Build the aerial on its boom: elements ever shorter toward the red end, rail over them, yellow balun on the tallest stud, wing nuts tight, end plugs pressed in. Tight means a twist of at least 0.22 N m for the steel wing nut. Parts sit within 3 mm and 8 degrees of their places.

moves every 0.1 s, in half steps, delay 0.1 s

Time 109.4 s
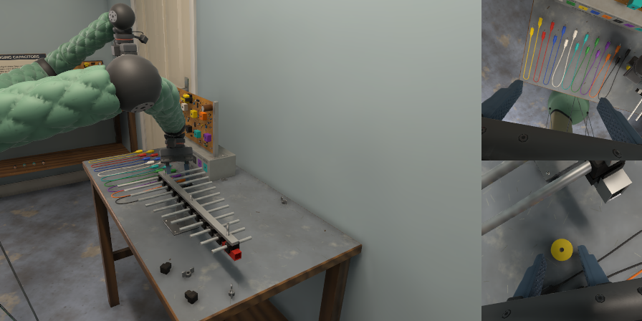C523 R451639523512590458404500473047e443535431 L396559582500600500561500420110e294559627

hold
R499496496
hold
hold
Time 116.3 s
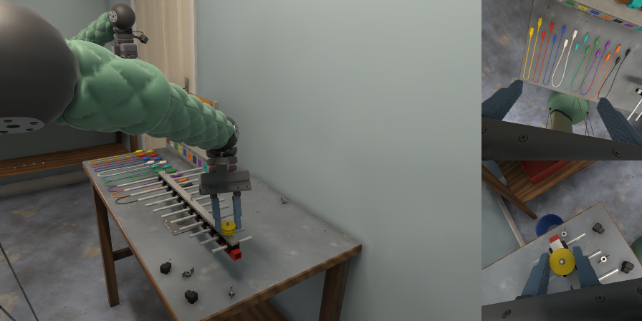C523 R496613417512590458404500473034e443515332 L396559582500600500561500420110e293560627

R497506497
R500506498
R500504498
R498502499
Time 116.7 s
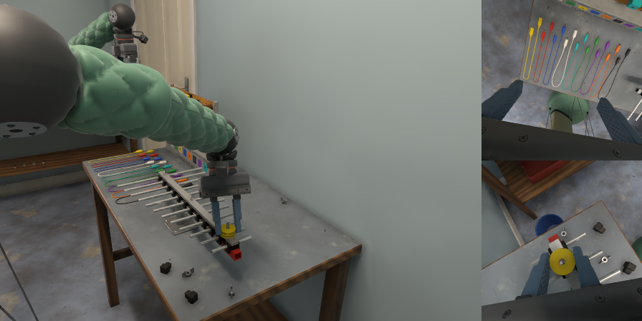C523 R496615417512590458404500473034e444516332 L396559582500600500561500420110e293560627

hold
hold
R498498499500500500513
hold
hold
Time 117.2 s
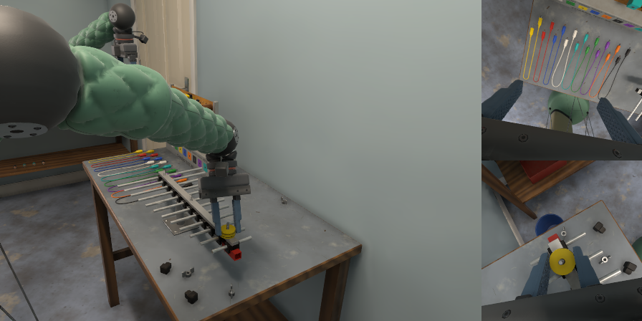C523 R496615417512590458404500473034e444516333 L396559582500600500561500420110e293560627

R499498496
R498484500
R494460510
R492446508506502501497e492482502
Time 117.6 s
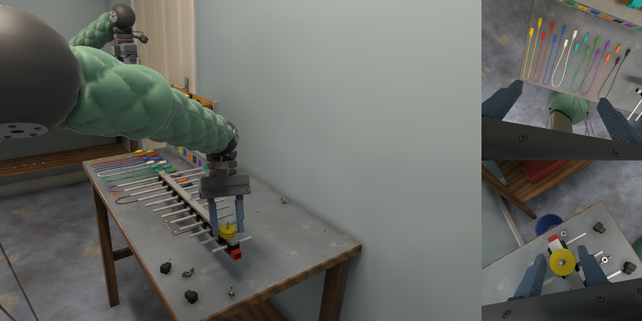C523 R496615417512590458404500473047e444516333 L397559582500600500561500420110e293560627

R493446496517506504500e487490472
R497466470529508507493
R504498441537510510500
R509534426544514510492
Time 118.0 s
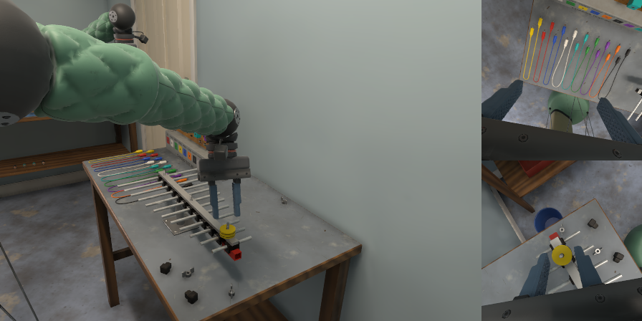C523 R495605417508594468403500476037e439513324 L396559582500600500561500420110e293559627

R510560430550514511500
R509578444554514510497e468598393
R507590461553516508500e468600409
R505592480552516504500e474604428
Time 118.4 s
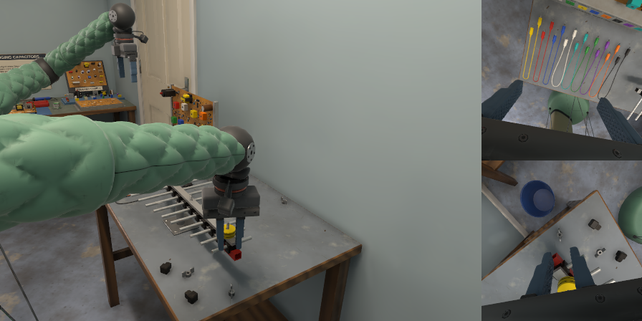C523 R497617402499600504401500486026e431531297 L397558581500600500561500420110e293560627

R504586501548514503500e484594452
R503570512538510503500e494574475
R501550514527508502500e499554488
R499524513516504500500
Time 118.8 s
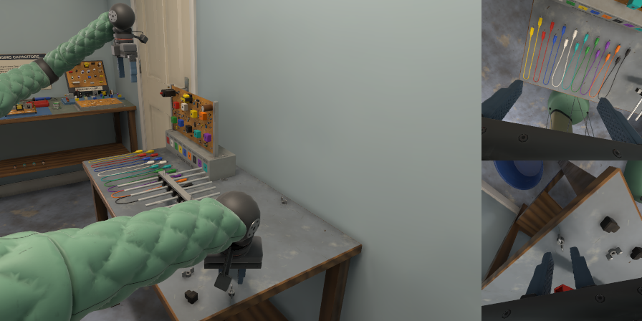C523 R498636401498593537400500497026e425550284 L396558582500600500561500421110e293560627

R498506507
hold
hold
hold
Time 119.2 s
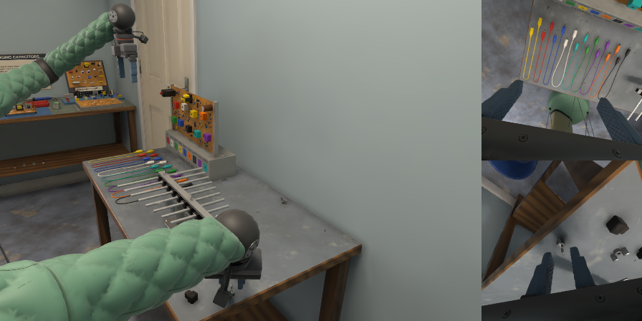C523 R498639403499590544400500499026e425553282 L396559582500600500561500420110e293560627

hold
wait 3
R498516507
R497534515
R497534515
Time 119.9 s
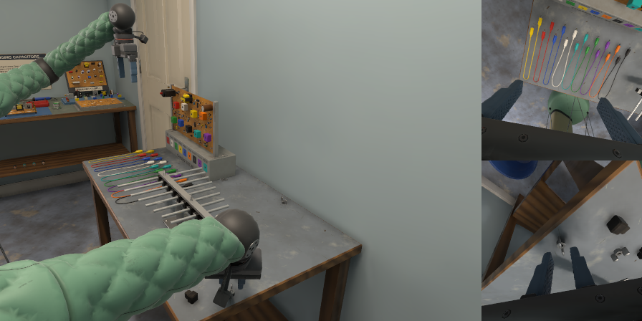C523 R498640404499590544400500499026e426554283 L396558582500600500561500420110e293560627

R498520509
R499508502
R498502500501502498474
L497496497
